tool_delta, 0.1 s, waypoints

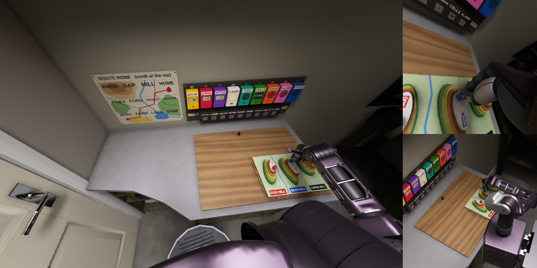R 441 561 328, 1 100 1, 55 -1 84, 0, tips 12 34 104, 18 40 105, 3 43 105, -10 39 103, -24 40 92. Base. Head -17 50. Camera 681, 0 76 65, 100 0 0

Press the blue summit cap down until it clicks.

R500499505501500500500t501501499i499504501m500502499r499505501l499506500 B500500500 E501500
